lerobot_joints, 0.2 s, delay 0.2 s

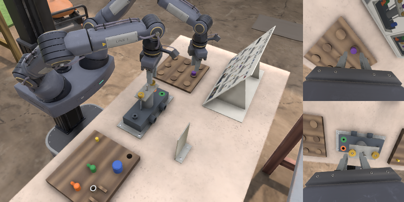R joints -13 52 43 63 -46 92 -139, 509 34 173, 0 0 -100, 21 -98 0, 35. L joints 5 42 -5 66 -17 71 -138, 580 320 71, 0 0 -100, 71 -70 0, 37. Torso joints 436. Base. Camera 890 -570 806, -36 57 -73, 84 54 1
{"right_j1.pos": -13.2, "right_j2.pos": 51.8, "right_j3.pos": 42.9, "right_j4.pos": 63.0, "right_j5.pos": -45.7, "right_j6.pos": 92.4, "right_j7.pos": -139.1, "right_grip.pos": 32, "left_j1.pos": 4.6, "left_j2.pos": 41.6, "left_j3.pos": -5.0, "left_j4.pos": 65.6, "left_j5.pos": -17.4, "left_j6.pos": 70.7, "left_j7.pos": -137.7, "left_grip.pos": 34, "t1.pos": 436.4, "forward.pos": 0.0, "left.pos": 0.0, "turn_left.pos": 0.0}

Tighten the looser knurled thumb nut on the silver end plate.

{"right_j1.pos": -12.6, "right_j2.pos": 53.2, "right_j3.pos": 42.1, "right_j4.pos": 65.4, "right_j5.pos": -46.3, "right_j6.pos": 89.2, "right_j7.pos": -138.0, "right_grip.pos": 13, "left_j1.pos": 4.6, "left_j2.pos": 41.6, "left_j3.pos": -5.0, "left_j4.pos": 65.6, "left_j5.pos": -17.4, "left_j6.pos": 70.7, "left_j7.pos": -137.7, "left_grip.pos": 34, "t1.pos": 436.5, "forward.pos": 0.0, "left.pos": 0.0, "turn_left.pos": 0.0}
